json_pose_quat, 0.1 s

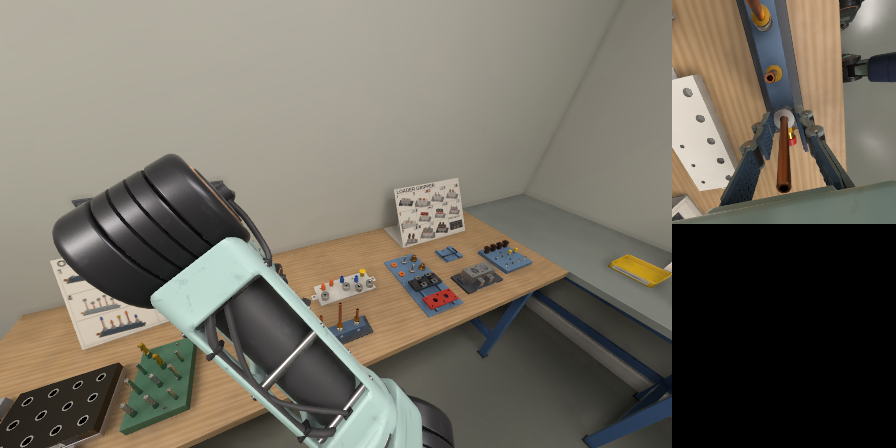R 394 117 76, 0 0 -100, -100 -6 0, 30. Base. Camera 3 102 740, 77 -31 -55, -37 -93 0
{"arm": {"position": [0.394, 0.117, 0.076], "rotation": [0.001, -0.727, 0.687, -0.001], "gripper": 0.030}, "base": [0.000, 0.000, 0.000]}

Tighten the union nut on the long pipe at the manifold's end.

{"arm": {"rotation": [0.001, -0.528, 0.849, -0.001], "gripper": 0.000}}
